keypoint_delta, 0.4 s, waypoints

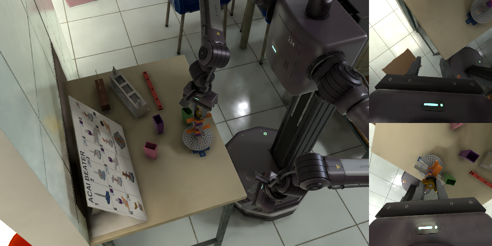R 57 1039 754, 0 100 0, -83 0 55, 28. L 205 1058 438, -39 90 17, 38 -1 93, 48. Base. Camera 1240, 0 83 56, 100 0 0

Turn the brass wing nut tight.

R500501500470499485531499516 L500500500 B500500500
